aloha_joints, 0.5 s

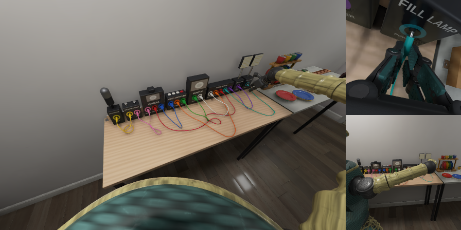R joints 107 52 53 65 -70 -39 -24, 1005 -573 885, 57 7 -82, 43 -87 23, 10. Torso joints 564. Base. Head 5 46. Camera 131 5 1414, 70 6 -72, 8 -100 0
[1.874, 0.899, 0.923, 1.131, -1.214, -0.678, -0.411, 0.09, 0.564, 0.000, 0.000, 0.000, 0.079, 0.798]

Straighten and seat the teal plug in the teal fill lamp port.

[1.893, 0.843, 0.894, 1.081, -1.234, -0.811, -0.375, 0.00, 0.564, 0.000, 0.000, 0.000, 0.079, 0.798]
